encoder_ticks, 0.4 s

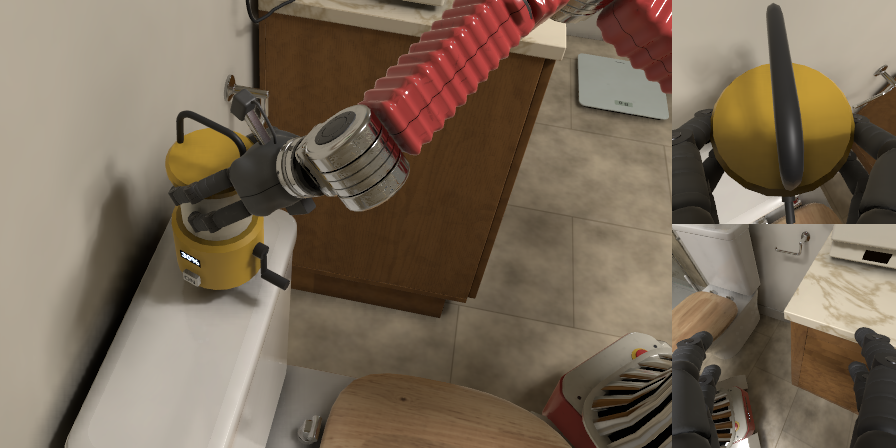R joints 54 38 -22 120 86 -83 79, 512 -95 973, 25 77 -58, 94 -33 -3, 126, tips 18 -74 147, 18 74 147, -18 74 147, -18 -74 147. L joints 129 22 98 89 -67 -76 -11, 454 775 990, 73 25 -64, 32 -95 0, 83, tips 18 51 146, 18 -48 146, -18 -45 147, -18 44 146. Torso joints 302. Camera -103 1032 1609, 53 -41 -75, -55 -83 6
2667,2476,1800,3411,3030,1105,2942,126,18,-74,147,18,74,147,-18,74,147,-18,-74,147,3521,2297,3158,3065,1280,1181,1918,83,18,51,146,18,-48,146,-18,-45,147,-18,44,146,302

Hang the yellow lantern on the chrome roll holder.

2667,2477,1801,3413,3031,1105,2942,126,18,-74,147,18,74,147,-18,74,147,-18,-74,147,3503,2127,3196,3182,1320,1261,1968,68,18,23,143,18,-7,138,-18,-3,136,-18,4,137,302
